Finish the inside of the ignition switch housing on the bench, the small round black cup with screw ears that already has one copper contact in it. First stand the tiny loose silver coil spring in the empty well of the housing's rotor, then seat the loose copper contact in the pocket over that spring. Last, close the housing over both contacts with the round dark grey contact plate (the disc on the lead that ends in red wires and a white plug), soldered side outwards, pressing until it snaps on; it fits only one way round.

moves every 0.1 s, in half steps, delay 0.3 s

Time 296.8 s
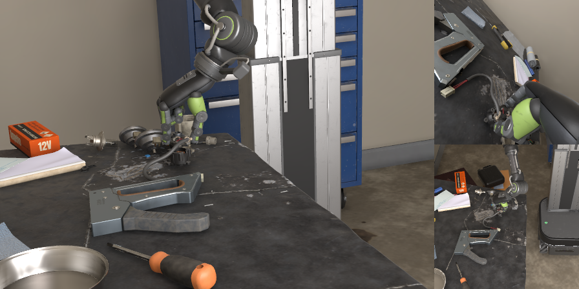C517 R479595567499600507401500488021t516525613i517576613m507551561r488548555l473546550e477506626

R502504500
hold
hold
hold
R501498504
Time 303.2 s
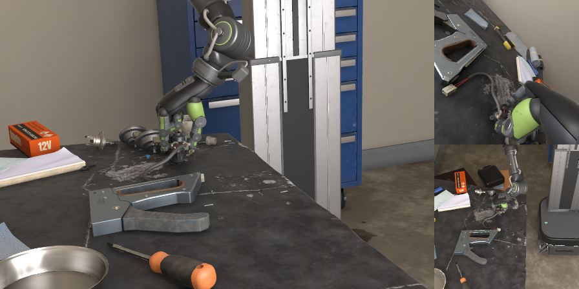C517 R478598567500600504401501486020t516528613i517579613m507551561r488548555l474546551e476506627

hold
hold
R502500502
hold
hold
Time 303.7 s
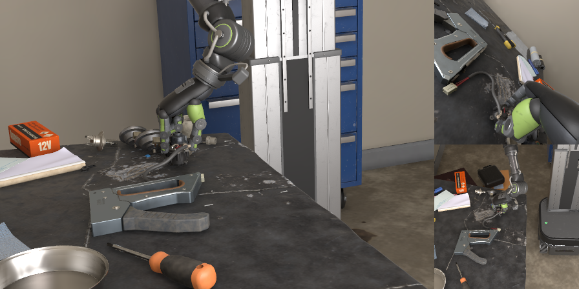C517 R478599567500600504401501486020t516528613i517578613m507551561r488548555l474546551e476507627

hold
Rt501506499i501494500
Rt499500500i500499500
Rt500499500i500501500
Rt500499500i499502500
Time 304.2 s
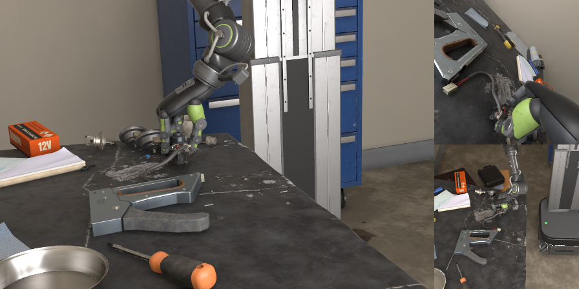C517 R479599567500600504401501486020t516528613i517578613m507551561r488548555l474546551e476507626

Rt501498500i500502500
Rt501497500i500502500
Rt501492500i500505499m500499503r500499503l500500501
Rt500492500i499503500m500500505l500499504
Rt500494500i499501500m500499504r500499506
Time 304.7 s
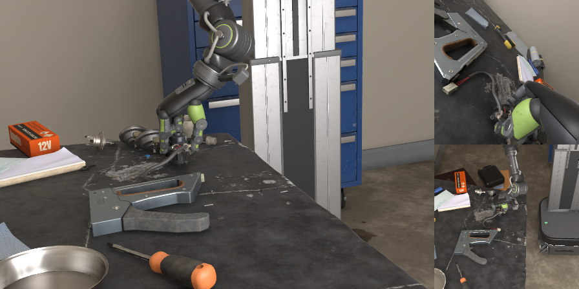C517 R479599567500600504401501486024t516525613i517581613m507551561r488548555l474546551e476507626

Rm500500506r500500504l500499502
Rr500500502l500499503
Rm500500504r500500503l500499503
hold
hold
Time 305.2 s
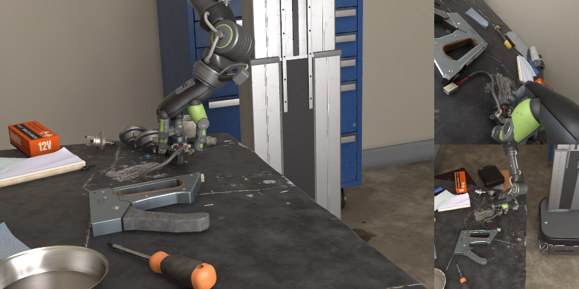C517 R479599567500600504401501486033t516517613i516584613m507550566r488546560l474545555e476507626

R500486500
R500472502
R502458502
R502446502
R502428500
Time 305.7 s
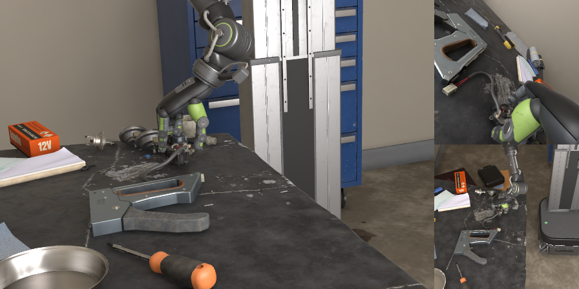C517 R478597567500600504401501486033t516517613i517583613m507550570r488546563l474544557e476506627

R500418502
R500414502
R502424502
R502452500
hold
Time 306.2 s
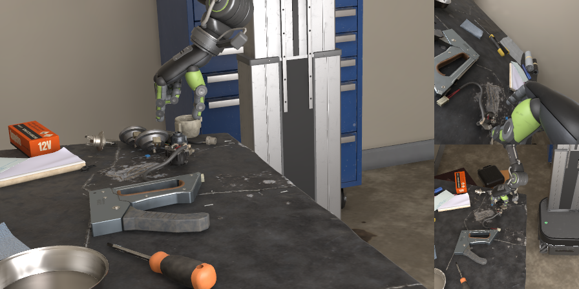C517 R479584567500600504401501486033t516517613i517583613m507550570r488546563l474544557e471503632

hold
hold
hold
hold
hold
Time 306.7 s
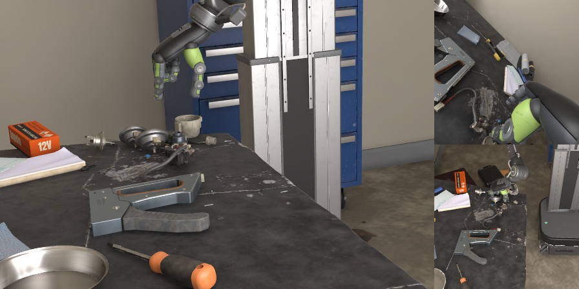C517 R479573567500600504401501486033t516517613i517583613m507550570r488546563l474544557e469502635

hold
hold
hold
hold
hold
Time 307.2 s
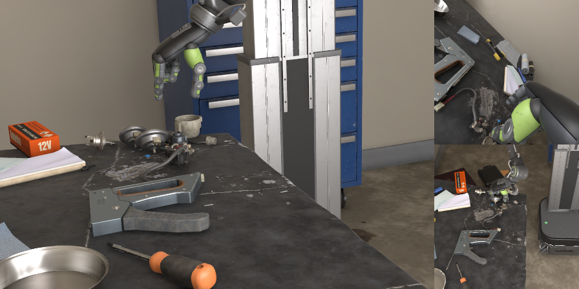C517 R479573567500600504401501486033t516517613i517583613m507550570r488546563l474544557e469502635

hold
